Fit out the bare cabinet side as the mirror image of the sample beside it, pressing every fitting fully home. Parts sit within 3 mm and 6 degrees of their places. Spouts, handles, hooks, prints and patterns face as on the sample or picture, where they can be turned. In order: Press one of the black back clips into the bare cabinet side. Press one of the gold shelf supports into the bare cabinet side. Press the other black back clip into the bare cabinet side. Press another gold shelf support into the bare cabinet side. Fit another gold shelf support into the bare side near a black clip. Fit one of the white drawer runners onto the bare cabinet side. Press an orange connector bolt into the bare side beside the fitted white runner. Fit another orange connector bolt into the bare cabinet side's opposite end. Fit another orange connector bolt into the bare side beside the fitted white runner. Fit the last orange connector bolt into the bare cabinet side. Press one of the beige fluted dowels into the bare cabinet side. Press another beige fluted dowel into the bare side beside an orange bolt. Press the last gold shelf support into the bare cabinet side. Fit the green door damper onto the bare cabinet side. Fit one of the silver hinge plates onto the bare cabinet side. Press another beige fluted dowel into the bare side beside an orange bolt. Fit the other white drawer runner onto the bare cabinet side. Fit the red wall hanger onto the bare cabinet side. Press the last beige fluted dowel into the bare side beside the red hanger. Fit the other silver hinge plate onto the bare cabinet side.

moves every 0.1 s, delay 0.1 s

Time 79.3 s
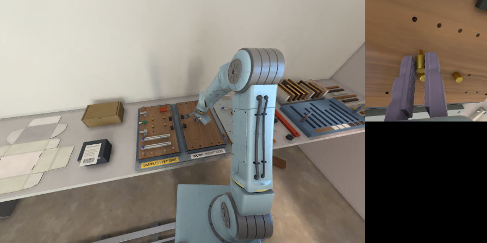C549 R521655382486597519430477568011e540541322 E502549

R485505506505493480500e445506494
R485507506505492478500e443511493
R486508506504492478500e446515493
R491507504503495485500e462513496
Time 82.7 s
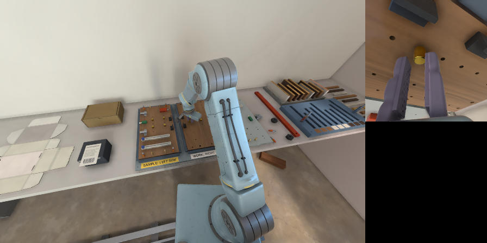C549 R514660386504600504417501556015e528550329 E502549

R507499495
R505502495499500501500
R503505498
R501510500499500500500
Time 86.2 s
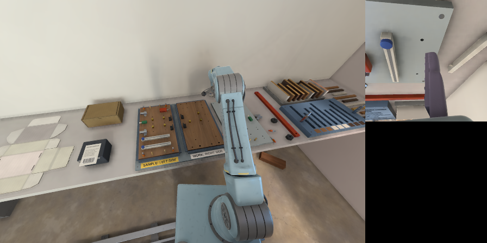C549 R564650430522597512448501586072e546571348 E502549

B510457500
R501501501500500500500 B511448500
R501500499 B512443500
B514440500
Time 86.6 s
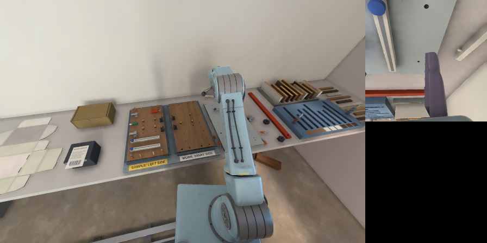C549 R564650430522597512448501586072e544571348 E502549

B514440500
B513443500
B511449500
B509458499
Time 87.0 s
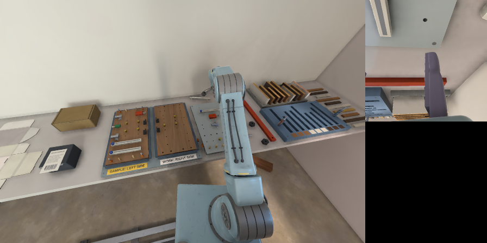C549 R564651430522597512448501586072e546571348 E501549

B507468499
B504481500
B502493501
hold
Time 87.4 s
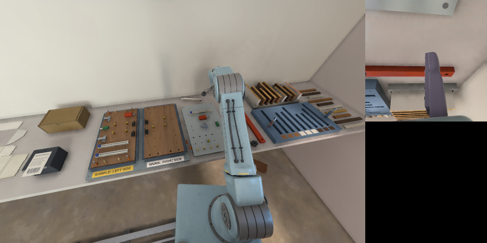C549 R564651430522597512448501586072e544571348 E501549

hold
hold
hold
R499498500500499500489
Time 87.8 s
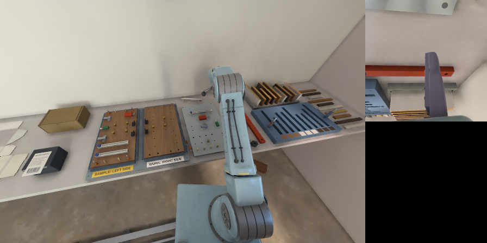C549 R564651430522597512448501586072e544571348 E502549

R498495500499496501500
R495492502498486502500
R491492504498477504500
R484493505498469505500
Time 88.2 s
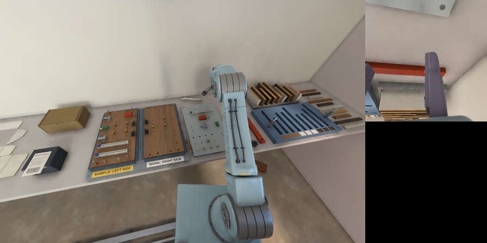C549 R561647431514598514429500570061e547569347 E502549

R479495507499464505500
R477497508500462505500
R477500507501462504500
R477503507503462504500
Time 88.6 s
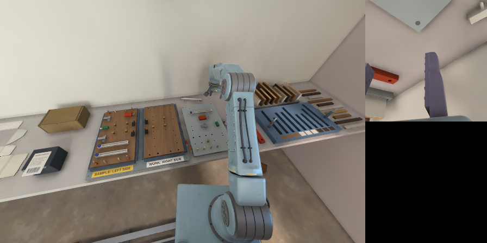C549 R552647434500598518404495527061e553569347 E502549

R477504507505463504500
R478505507506463504500
R478507507508463503500
R478509507510463503500
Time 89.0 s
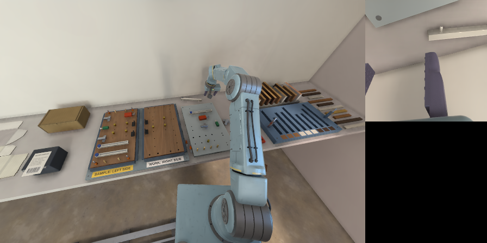C549 R542649437483596521405490470061e559573349 E502549

R479511506510463503500
R481514506512464502500
R483517506514466502500
R485517504513469502500
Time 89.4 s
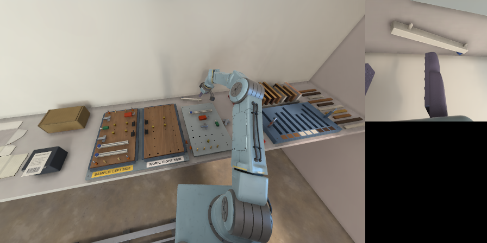C549 R533655439466591524435496424061e566580351 E502549

R489517503512474502500
R494515502509482501500
R497512501506490501500
R498506500
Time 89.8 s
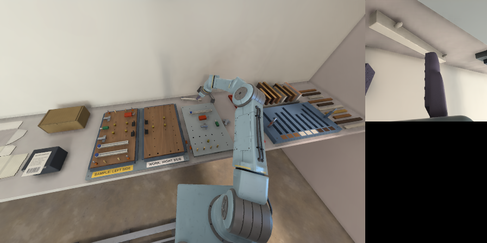C549 R530661440457587525459507409061e571587353 E502549

R499502500500499500500
hold
R500501500500500500500
hold
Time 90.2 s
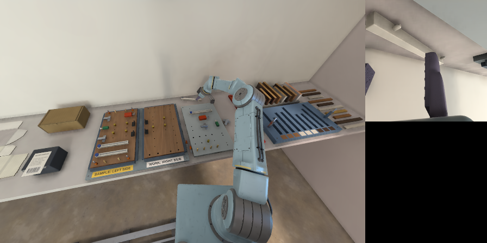C549 R530661440457587525460507408061e571588353 E502549

R500500500
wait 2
R499500500
hold
R499500500
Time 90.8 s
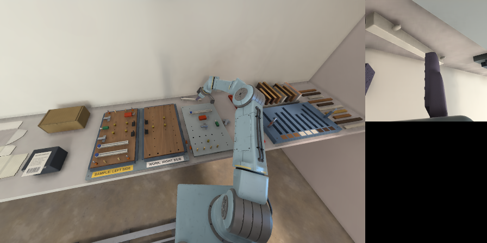C549 R529661440457587525460507408061e571588353 E502549

hold
hold
R500500505500500500460
R500501511
R500503513
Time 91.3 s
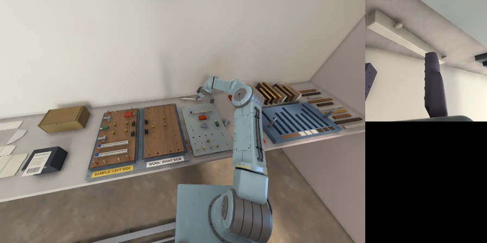C549 R529662443457587525460507408041e570590354 E502549

R500505512
R499509509
R497512506
R497513503
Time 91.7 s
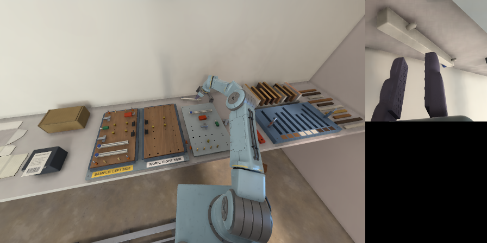C549 R529665447457587525460507408021e566597357 E502549

R497512502
R498510501
R499507501
R500503502
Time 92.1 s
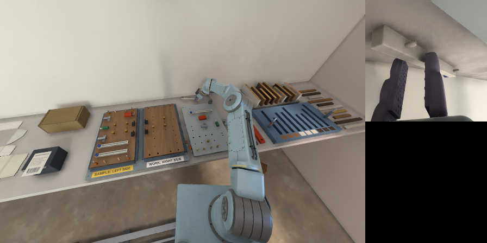C549 R528670447457587525460507408021e565600358 E502549

R501501502
R501500502
hold
R500500500
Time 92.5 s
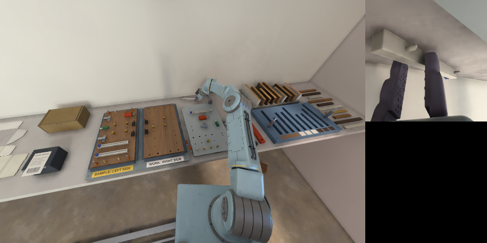C549 R528670448457587525460507408021e565601358 E502549

R500500499500500501479
hold
hold
hold
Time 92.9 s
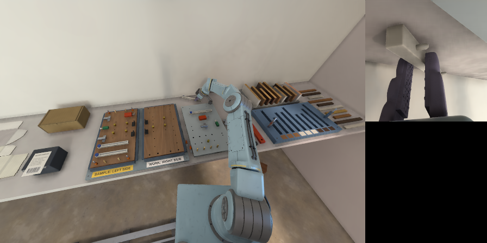C549 R528669448456586525460507408012e565601358 E502549

hold
hold
hold
hold
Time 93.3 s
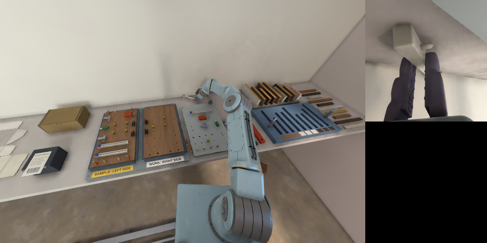C549 R528669448456586525460507409011e565601358 E502549

R500494500
R499486497500498500500
R497479488502492500500
R495477477505486501500
R493480466506483502500
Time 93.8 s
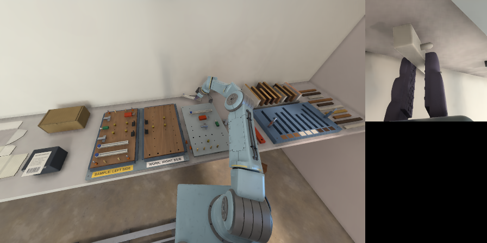C549 R527663444454586524468509406011e570593355 E502549

R491485459507482503500
R489489453508480504500e537477480
R488491447509479504500e539482479
R488493443510478504500
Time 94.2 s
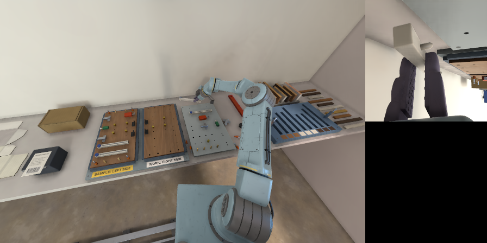C549 R523657426444581519495519402011e585582347 E502549

R487494441511478505500
R487496441511478505500
R487498441512478505500
R487499441513479506500
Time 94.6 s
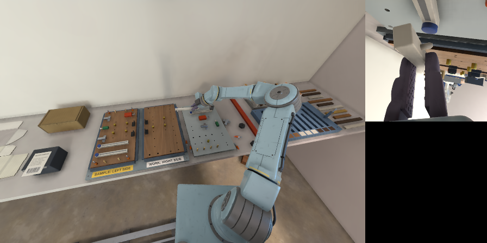C549 R517654400434574512524536410011e600579338 E502549

R487500442513480507500
R487501441513480507500
R487502442513481507500
R487503441514481508500
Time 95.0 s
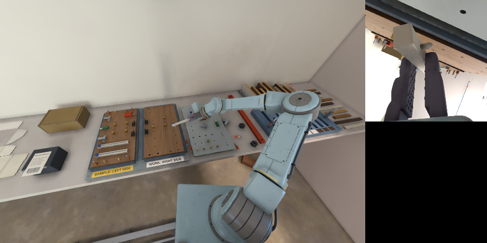C549 R512654375424565505544556430011e612583331 E502549

R487505442515482508500
R488508446514484508500
R489510454513486508500
R493510467510489506500
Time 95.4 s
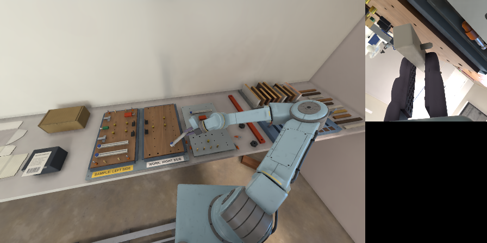C549 R507656351417555499551575457011e619592329 E502549

R497508483
R499505495
R499502500500500500500
R500501500
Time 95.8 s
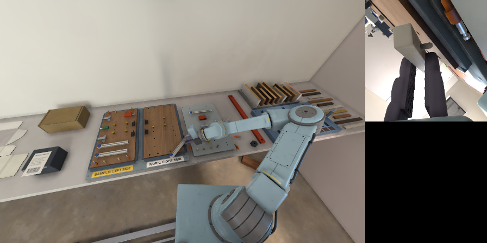C549 R505659344415552496550579466011e619594329 E502549

hold
hold
R500502501
R500504501
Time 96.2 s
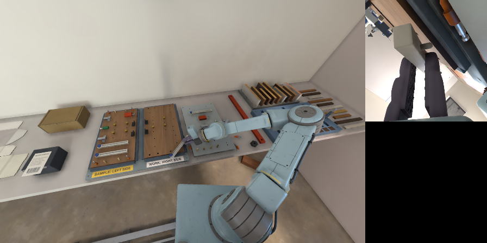C549 R505660344415552496550579466011e619595330 E502549

R501505500500499500500
R501505500
R500504500
R500503500500500500510
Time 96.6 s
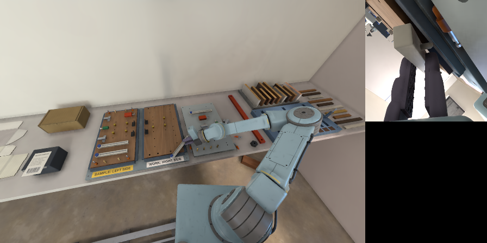C549 R505662344415552496551579466011e619597330 E502549

R501503499500500500503
R502504499500500500513
R503505498
R505505497
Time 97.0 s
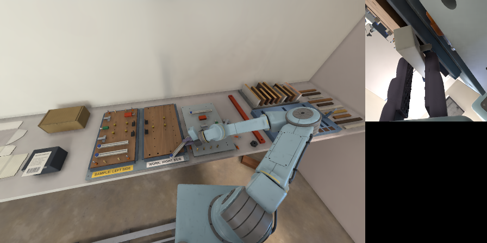C549 R506663343415552496551579466021e620598330 E502549

R506501498
R506498500
R507496501
R508495501
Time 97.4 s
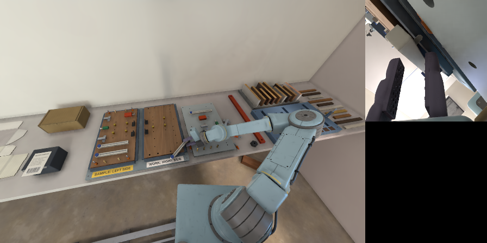C549 R509663343415552496551579466025e623599327 E502549

R505496500
hold
R500500500
hold
R500499500500500499539
